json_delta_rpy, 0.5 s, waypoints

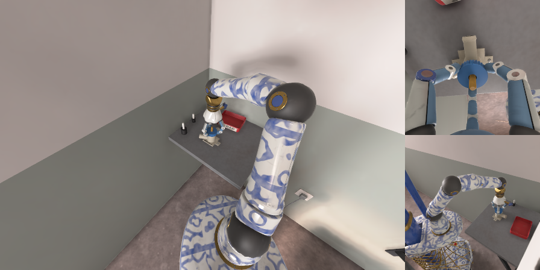R 531 -26 875, 0 -1 -100, -100 -5 0, 51, tips 0 -33 146, 29 17 146, -29 17 146. Base. Head -12 48. Camera 17 134 1437, 65 -14 -74, -21 -98 0

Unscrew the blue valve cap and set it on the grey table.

{"arm": {"position": {"x": -0.9, "y": 0.3, "z": 1.0}, "rotation": {"roll": 0.0, "pitch": -0.2, "yaw": 0.1}, "grip": 0.38, "thumb": {"thumb_x": 0.0, "thumb_y": -2.3, "thumb_z": 0.3}, "index": {"index_x": 1.2, "index_y": 0.6, "index_z": 0.1}, "middle": {"middle_x": -1.2, "middle_y": 0.1, "middle_z": 0.1}}, "base": {"forward": -0.1, "left": -0.1, "turn_left": 0.0}, "head": {"pan": 0.0, "tilt": -0.1}}
